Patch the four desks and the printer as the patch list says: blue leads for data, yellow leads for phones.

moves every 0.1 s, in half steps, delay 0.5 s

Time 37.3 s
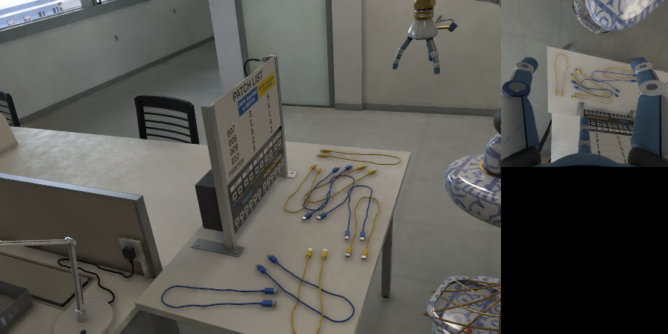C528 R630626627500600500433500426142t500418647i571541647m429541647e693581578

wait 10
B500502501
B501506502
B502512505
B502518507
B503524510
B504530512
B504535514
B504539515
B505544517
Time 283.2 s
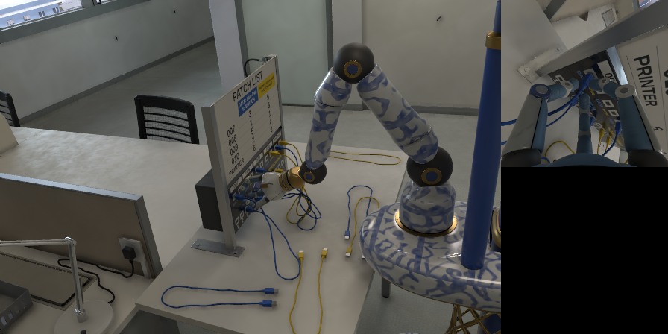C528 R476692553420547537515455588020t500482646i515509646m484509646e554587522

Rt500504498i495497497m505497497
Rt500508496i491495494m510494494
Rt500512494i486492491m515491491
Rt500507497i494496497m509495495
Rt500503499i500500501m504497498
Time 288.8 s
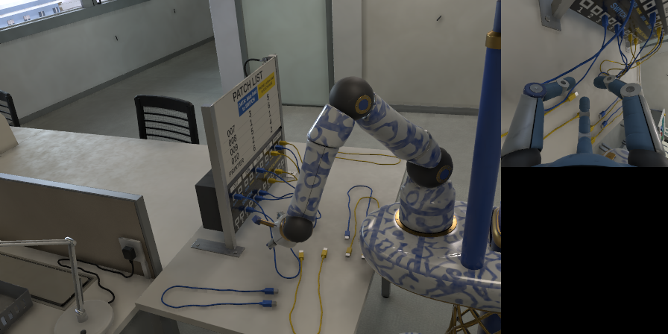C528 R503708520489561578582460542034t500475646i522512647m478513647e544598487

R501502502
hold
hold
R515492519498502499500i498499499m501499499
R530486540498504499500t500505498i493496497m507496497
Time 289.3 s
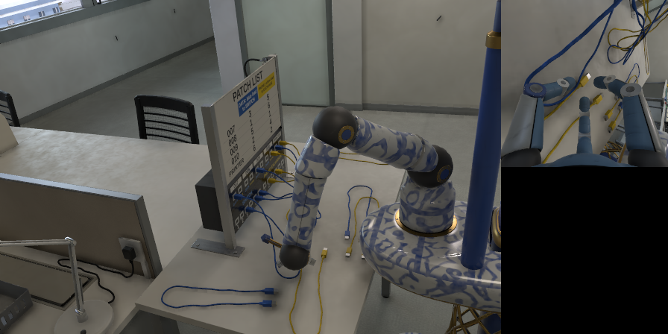C528 R509724519504561579588460526034t500475646i522512647m478513647e535610482

R536492548t500501500i498499500m502499500
R535504544500502500500t500504499i495497498m505497498
R521516527t500509497i489494495m511494495e497508497
R507522511t500500501i499499500m501500500
R500520500t500497502i505503503m495503503
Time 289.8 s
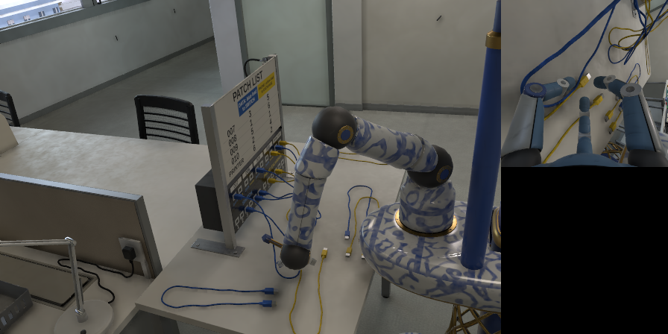C528 R511724521504561579588461526033t500475646i521512647m479512646e535609483

R500512500i508505504m492504504
R500512500t500497501i505503502
R496516499
R482510497
R475506494
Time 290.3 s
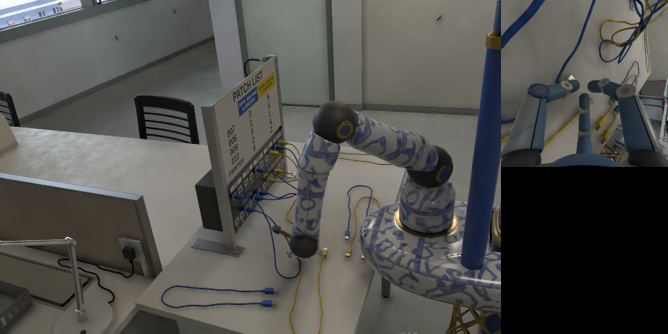C528 R517726530506562578589461524014t500483644i512507643m488507643e536609485

R481508494
R495512496
R501514496
R503514497
R501508498
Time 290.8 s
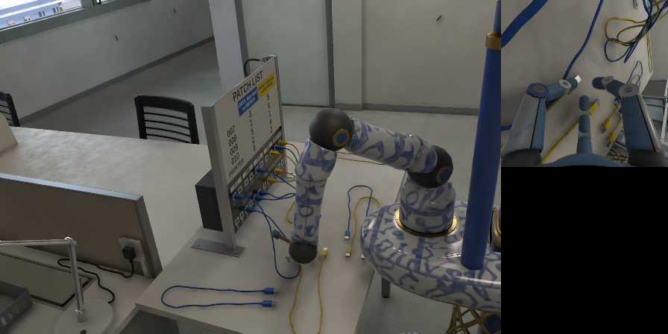C528 R516729529506562579589461524028t500479646i519511647m481511647e533612484

hold
hold
hold
R498506499t500504501i495497500m504497500
R498508499t500510501i490494500m509494500
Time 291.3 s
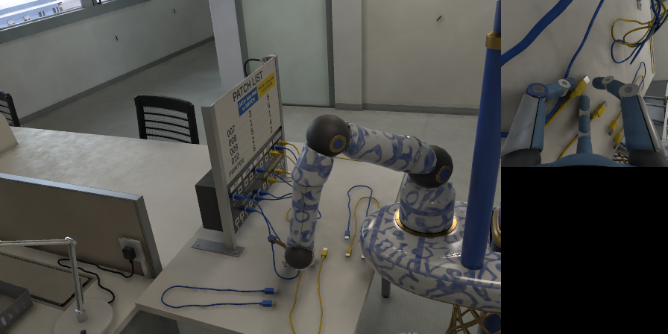C528 R514732528506562579589461524029t500478646i519511647m481511646e532615484

R498508499t500503499i493496497m505496498
R500508500t500512494i482489489m517489490
Rt500520488i474485481m527482480
Rt500522489i476486483m528481480
R502504501t500520489i480489486
Ri482489487
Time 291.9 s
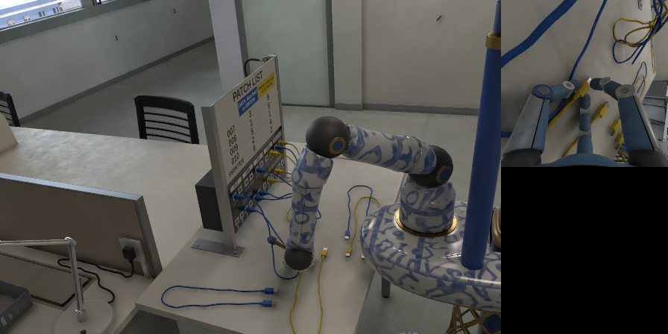C528 R513733528506562579589461524016t500486646i514508647m486510647e531616483

Rt500520488
Rm526481479
hold
hold
R499502502
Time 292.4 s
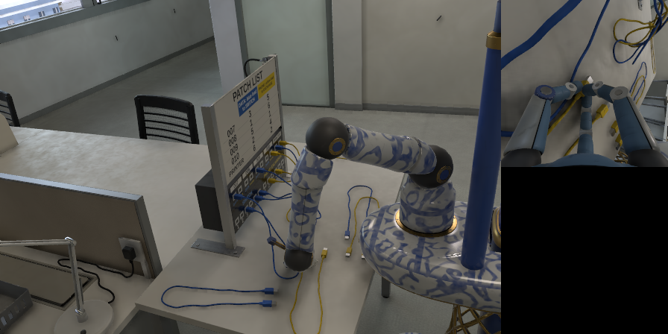C528 R513733528506561579589461524005t500488645i504502640m489510646e531616483

R499494502
R500478500
R500464500
R502460501t500515492i489494493m520484485
R502464501t500514493i491495494m519485487
R500478500
R499492502
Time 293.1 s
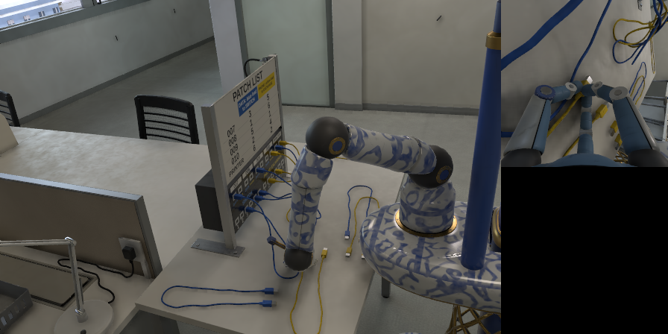C528 R513733528506562579589461524004t500488645i503502640m489510646e531616484

hold
hold
R500516500
R500530500
R500536500
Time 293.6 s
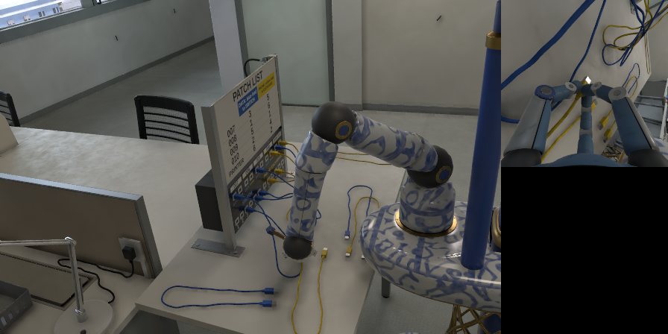C528 R513724528506562578589461525005t500488646i503501641m489510647e535608486

R500532500
R500524500
R500516500
R500508500
Rt500516491i488493492m521484485
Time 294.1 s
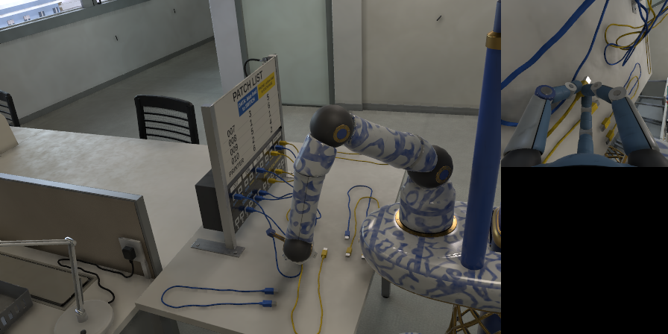C528 R513727528506562578589461524005t500488646i503501641m489510647e534611485

Rt500518489i486492490m524482482
Rt500520488i484490488m526481479
R500500500500500500500t500521487i483490487m527480478
hold
hold
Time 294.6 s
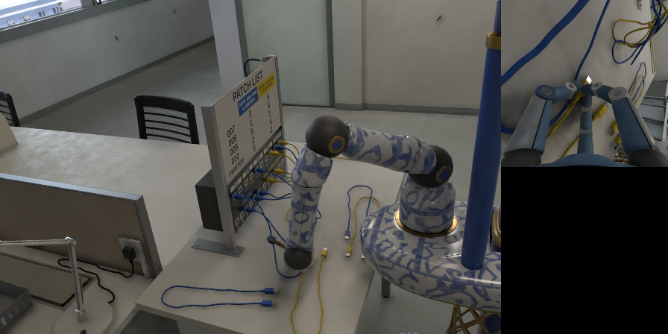C528 R513733528506561579589461524005t500488646i503502641m489511647e531616484

hold
R500500500
hold
hold
hold
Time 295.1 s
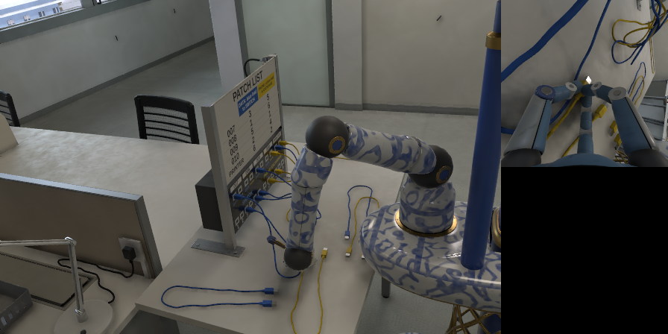C528 R513733528506561579589461524004t500488646i503502641m489510647e531616484

hold
R500500500500500500500t500518489i486492489m524482481
Rt500507495i498499498m511490491
Rt500494500i512507504m497498498
Rt500491501i516509506m492501500
Rt500491502i518511507m491501501
Rt500492502i509506503m492501501
Rt500492502i503502501m497500501
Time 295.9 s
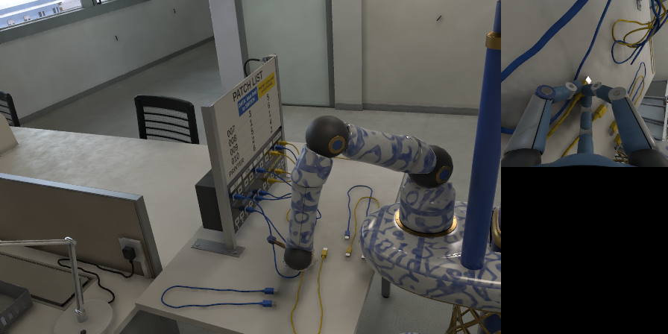C528 R513732528506561579589461524004t500488646i502502641m489510647e531616484

Rt500492502
Rt500492502m500499500
Rt500492503
Rt500492503m501500500
Rt500492503
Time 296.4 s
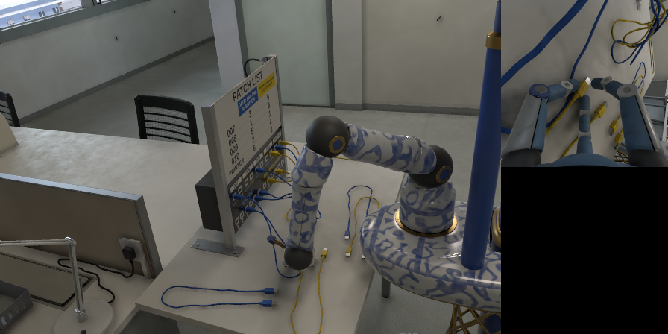C528 R513732528506561579589461524025t500482645i519511647m481511647e531616484

Rt500490503i501500500m499501500
R495496494t500487503i503501500m497502500
R493486483501498498500t500486503
R489478474501496498500t500488503
R487470467500494500500t500494501
R487470467498494499500t500499500
R489476474498496499500t500507499
R494486486500498500500t500508498
R498494493t500507499
